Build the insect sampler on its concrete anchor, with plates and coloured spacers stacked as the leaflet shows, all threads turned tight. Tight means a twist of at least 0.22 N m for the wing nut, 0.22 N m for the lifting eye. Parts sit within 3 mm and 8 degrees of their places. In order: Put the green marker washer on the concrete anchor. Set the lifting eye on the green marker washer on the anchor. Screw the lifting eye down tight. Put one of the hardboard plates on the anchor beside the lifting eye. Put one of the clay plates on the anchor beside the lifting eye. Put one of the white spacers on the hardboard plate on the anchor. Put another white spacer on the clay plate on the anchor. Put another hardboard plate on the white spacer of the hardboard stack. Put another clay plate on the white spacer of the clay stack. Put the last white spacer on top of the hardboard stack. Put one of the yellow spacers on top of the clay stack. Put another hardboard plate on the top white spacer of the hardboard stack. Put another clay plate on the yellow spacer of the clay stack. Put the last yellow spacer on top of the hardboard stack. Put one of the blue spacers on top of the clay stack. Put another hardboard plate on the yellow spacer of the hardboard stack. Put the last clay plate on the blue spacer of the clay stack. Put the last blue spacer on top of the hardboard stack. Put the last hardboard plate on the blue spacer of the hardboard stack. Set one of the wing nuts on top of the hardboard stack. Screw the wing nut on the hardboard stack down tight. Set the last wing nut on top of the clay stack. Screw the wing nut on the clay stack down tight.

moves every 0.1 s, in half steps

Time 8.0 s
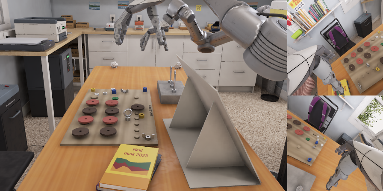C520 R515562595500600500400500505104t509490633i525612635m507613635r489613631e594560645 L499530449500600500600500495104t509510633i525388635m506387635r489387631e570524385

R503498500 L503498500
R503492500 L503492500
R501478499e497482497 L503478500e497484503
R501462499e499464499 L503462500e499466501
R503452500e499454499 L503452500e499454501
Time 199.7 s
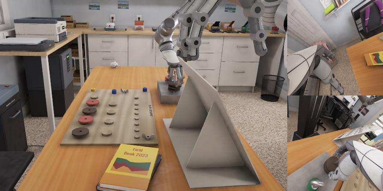C520 R538592546500600500537500407054t513515634i526586636m507587636r488547560e586487598 L531518348500600500596500529104t509510633i525388635m506387635r489387631e619512312

Rt499495500i500505500m500505500
Rt499496500r500498505
Rm500502500r500499505
Rr500499506
R501490499t500501500r501499506
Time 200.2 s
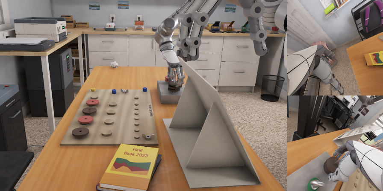C520 R538592546500600500537500407062t512511634i526590636m507590636r489545566e586487598 L531518348500600500596500529104t509510633i525388635m506387635r489387631e619512312

R501474499
R503450500r500499504
R503424500i500499500r500499502
R494410497500504500500t500498500i500501500m499502499
R478408493500510500500
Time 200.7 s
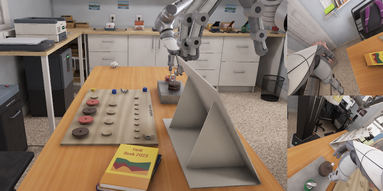C520 R537575546500600500535500406063t512512634i526590636m507591635r489543571e592481599 L531518348500600500596500529104t509510633i525388635m506387635r489387631e619512312

R451426488500518500500i500502500
R424456483500528500500
R407482479499534499500
R402494476500538500500
R402498476500538500500
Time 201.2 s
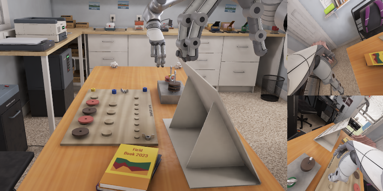C520 R515567541501600500509500400065t512511634i526592636m506592635r489543571e585483596 L530518348500600500596500529104t509510633i525388635m506387635r489387631e619512312

R403502478500538503500
R403510478500538503500e443522474
R405518476500538503500e439522469
R403526478500538503500
R403534478501538501500
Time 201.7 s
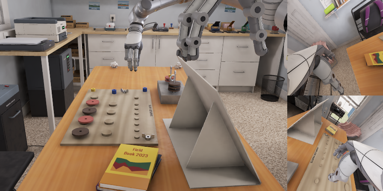C520 R492570536501600499479500402065t512511634i526592636m506592635r489543571e571490590 L531518348500600500596500529104t509510633i525388635m506387635r489387631e619512312

R406540478503538503500
R406542478501536504500
R406544478501536504500e437536449
R406546478501538504500e437534444
R406546478501538504500e436534437
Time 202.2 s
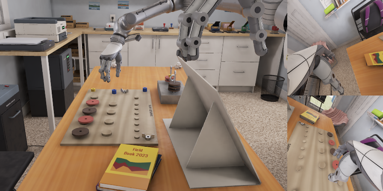C520 R465583530501600500445500416065t512511634i526592636m506592635r489543571e555499578 L531518348500600500596500529104t509510633i525388635m506387635r489387631e620512312

R406544478501536504500e439540431
R413546480503534503500e441544427
R424548483503530503500e448542429
R445544488501522504500
R472538493501512504500
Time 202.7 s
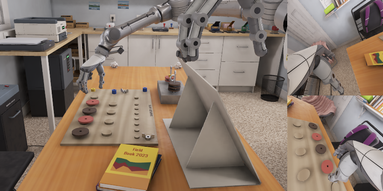C520 R446594525501600499427501432065t512511634i526592636m506592635r489543571e542509561 L531519348500600500596500529104t509510633i525388635m506387635r489387631e620512312

R493526498
hold
hold
R501498499
hold
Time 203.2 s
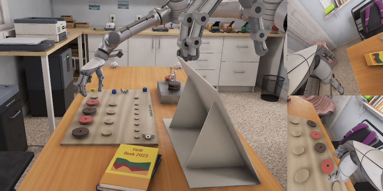C520 R445597525500600500426500433065t512511634i526592636m506592635r489543571e541511560 L531518348500600500596500529104t509510633i525388635m506387635r489387631e620512312

hold
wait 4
R504496499
hold
hold
hold
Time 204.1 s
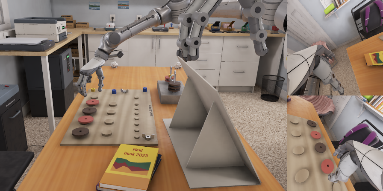C520 R445597525500600500426500433065t512511634i526592636m506592635r489543571e541511560 L531518348500600500596500529104t509510633i525388635m506387635r489387631e620512312

R503514494
R503530492
R503538492
R502536496
R504532496
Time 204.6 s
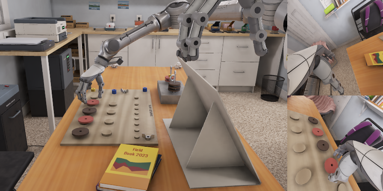C520 R445606523500600500426500433065t512511634i526592636m506592635r489543571e540516557 L531518348500600500596500529104t509510633i525388635m506387635r489387631e620512312

R504524499
R503512500
hold
R503498500
Rt500502500i500499500m500499500
Rt501506500i500495499m500495500
Rt501509500i500492499m500492500
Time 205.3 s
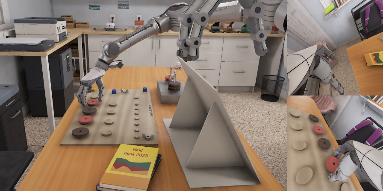C520 R445609524500600500426500433061t512512634i526590635m506590635r489543571e540519556 L531518348500600500596500529104t509510633i525388635m506387635r489387631e620512312

Rt502511500i500490500m500489500
Rt502510500i500490500m500489500
Rt500502500i500499500m501500500
Rt500509499i499499500m500499499r500500498
Rt501515497i499497499m500497498r500500497
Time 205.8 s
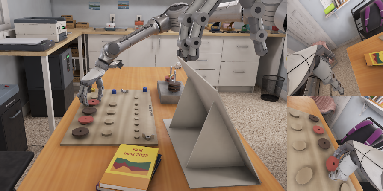C520 R445608524500600500426500433053t513516634i526585635m507585636r489543571e540519556 L531518348500600500596500529104t509510633i525388635m506387635r489387631e620512312

Rt501515498i499494500m500495499r500500497
Rt501515498i499491499m500492498r500500497
Rt501513498r500500497
Rt501514498r500500497
Rt501514498r500500497
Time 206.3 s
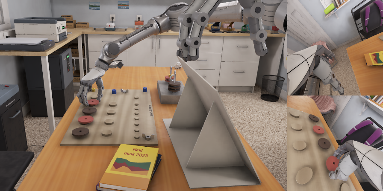C520 R445609524500600500426500433051t513518634i526585635m507585635r489543566e540519556 L531518348500600500596500529104t509510633i525388635m506387635r489387631e620512312

R503494500t501514498r500501497
R503484500t501514498r500501497
R504470499t501514498e494480497
R508448500500498500500t501514498r500501498
R515432505500494500500t501514498
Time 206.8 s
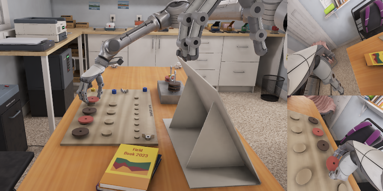C520 R446603524500600500426500433050t513518634i526585635m507585635r489545562e540514558 L531518348500600500596500529104t509510633i525388635m506387635r489387631e620512312

R539432521500482500500t501514498r500501499
R564442537500470500500t501514498r500502499
R577450546499464499500t501514498
R582456547499460499500t501514498e542476554
R582456544499460499500t501514498m500493499e540480550
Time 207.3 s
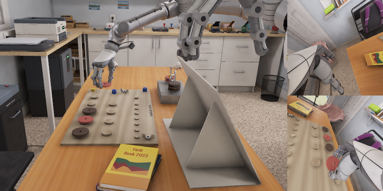C520 R460589533499600500445500417050t513518634i526585635m507585635r489547560e551505574 L531518348500600500596500529104t509510633i525388635m506387635r489387631e620512312

R582456544500460497500t501514498e541480544
R583456546500460497500t501514498
R582456547500460497500t500514498
R580458546499460496500t500514498
R580460546499460496500t500514498
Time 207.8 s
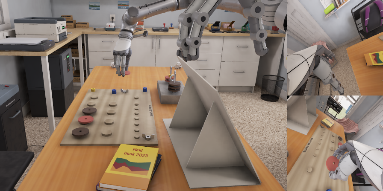C520 R481578545499600501477500403050t513518634i526585635m507585635r489547560e564498586 L531518348500600500596500529104t509510633i525388635m506387635r489387631e620512312

R580464546499462499500t500514498
R582468544499462499500t500514498
R582472544500460497500t500514498e533478518
R582476544500460497500t500514498e529474514
R580480546500460497500t500514498
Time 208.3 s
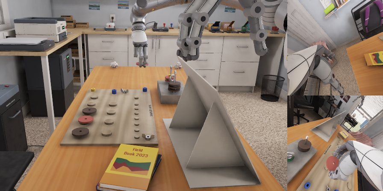C520 R501571557498600500512500401051t513518634i526585635m507585635r489547560e576491593 L531518348500600500596500529104t509510633i525388635m506387635r489387631e620512312

R580484546500460497500t500514498
R580488546500460497500t500514498
R582492544500460497500t500514498
R582496544500462497500t500514498
R580500546500462497500t500514498
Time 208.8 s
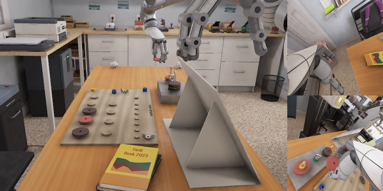C520 R521568569499600500545500411051t513518634i526585635m507585635r489547560e586485597 L531518348500600500596500529104t509510633i525388635m506387635r489387631e619512312

R575504543500464497500t500514498
R568506538500466497500t500514498
R551504526501474499500t500514498
R535502517501484499500t500514498
R518500508t500514498
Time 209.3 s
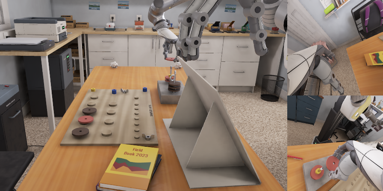C520 R536570577499600500566500425051t513518634i526585635m507585635r489547560e593481599 L531518348500600500596500529104t509510633i525388635m506387635r489387631e619512312

Rt500514498
Rt500514498
Rt500514498
Rt500514498
Rt500514498
Rt500514498
Rt500514498
Rt500514498
Rt500514498
R503498500t500514498
R502506511t500514498
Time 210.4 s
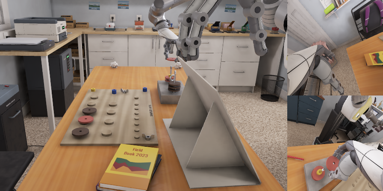C520 R537570578500600500566500425051t513518634i526585635m507585635r489547560e593481599 L531518348500600500596500529104t509510633i525388635m506387635r489387631e619512312

R502516523t500514498
R500522527t500514498
R499524523t500514498
R501522513t500514498
R503520503t500514498
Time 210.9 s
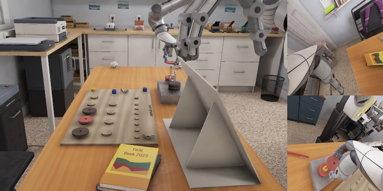C520 R536576583500600500566500425051t513518634i526585635m507585635r489547560e591484599 L531518348500600500596500529104t509510633i525388635m506387635r489387631e619512312

R503516500t500514498
R503514500t500514498
R501510499t500514498
R503506497t500514498
R503502497t500514498
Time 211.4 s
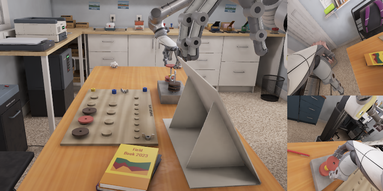C520 R536580584500600500566500425051t513518634i526585635m507585635r489547560e590485599 L531518348500600500596500529104t509510633i525388635m506387635r489387631e619512312

Rt500514498
Rt500514498
Rt500514498
Rt500514498
R501504499t500514498
R503514500t500514498
R503524500t500514498
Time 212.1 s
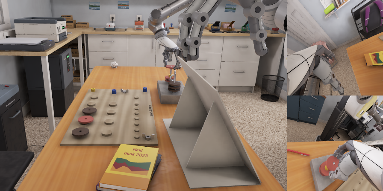C520 R536582583500600500566500425051t513518634i526585635m507585635r489547560e589486599 L531518348500600500596500529104t509510633i525388635m506387635r489387631e619512312

R501528499t500514498
R501532499t500514498
R503532497t500514498
R504524499t500514498
R503512500t500511499i500494499m500495499
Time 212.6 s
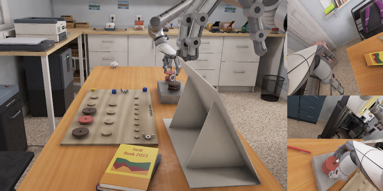C520 R536590583500600500566500425051t513518634i526585635m507585635r489547560e587490599 L531518348500600500596500529104t509510633i525388635m506387635r489387631e619512312

R503504500t500504500i500498500m500498500
Rt500499500i500501500m500501500
hold
R501498499i500501500m500501500
Rt500500499i500501500m500501500
Rt500498500i500504500m500503500
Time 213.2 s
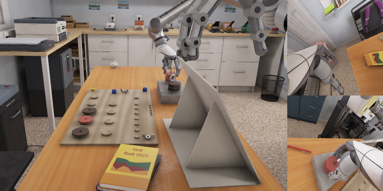C520 R536591584500600500566500425055t513516634i526587635m507587635r489547560e586490599 L531518348500600500596500529104t509510633i525388635m506387635r489387631e619512312

Rt499496500i500504500m500504500
Rm500503500
Ri499500500m500501500r500498505
R501494499
R501480499r500499506
